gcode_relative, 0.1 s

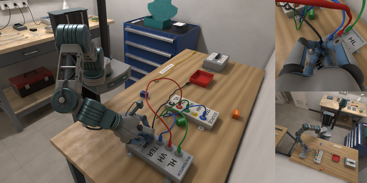R 579 -220 54, 39 63 -67, 39 -77 -50, 6, tips 0 -16 154, 15 0 154, 0 9 157, -5 0 156. Base. Camera 817 -604 583, -49 64 -58, 78 62 2

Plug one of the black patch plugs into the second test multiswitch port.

G91 G1 X0.0 Y0.0 Z0.0 A0.0 B0.0 C0.0 S0.0
